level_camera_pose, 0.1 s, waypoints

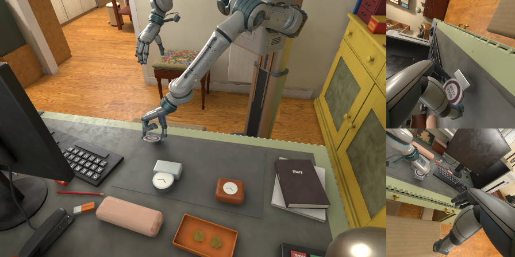R -189 429 962, 0 100 0, -61 0 -79, 93, tips 15 -10 122, 21 103 119, 4 105 123, -13 105 119, -28 101 98. L -177 610 642, -12 87 -48, 97 0 -24, 36, tips 15 -7 122, 16 -84 123, 7 -32 71, -8 -28 65, -16 -31 57. Camera 1410, -2 66 75, 100 3 0
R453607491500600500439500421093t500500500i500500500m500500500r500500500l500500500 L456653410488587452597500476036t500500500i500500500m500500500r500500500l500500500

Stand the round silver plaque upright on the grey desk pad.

L456649411486578439597498476021t501487499i501511500m500500501r500500499l500500501
